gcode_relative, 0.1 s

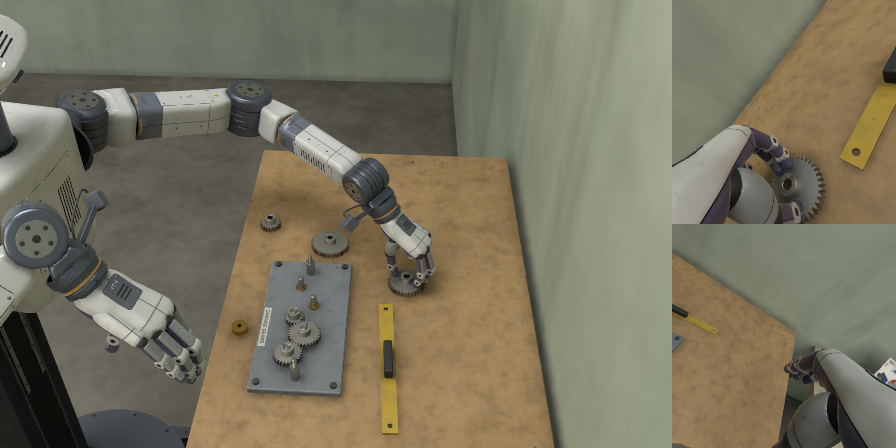R 455 -298 358, 0 0 -100, 100 0 0, 96, tips 15 -12 123, 21 106 124, 4 106 125, -13 107 122, -28 104 102. L 707 257 27, 0 0 -100, -96 28 0, 33, tips 15 -23 124, 24 -71 126, 7 -71 125, -10 -40 66, -21 -39 60. Camera 840 -865 1105, -19 74 -64, 97 23 -1

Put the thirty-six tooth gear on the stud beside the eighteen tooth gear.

T2 G91 G1 X0.0 Y0.0 Z0.0 A0.0 B0.0 C0.0 S24.0
